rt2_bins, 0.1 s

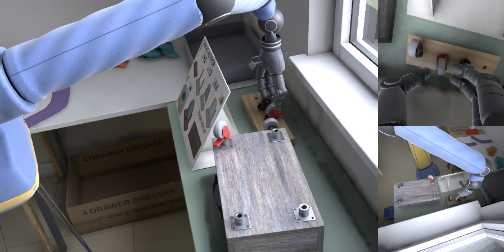R 938 -47 889, -1 0 -100, 11 99 0, 43, tips 0 -33 177, 15 32 178, -15 32 178. Camera 279 -1084 1657, 26 78 -57, 90 -41 -14

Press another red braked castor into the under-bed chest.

0 128 128 121 128 128 128 184 128 128 128 128 128 128 128 128 128
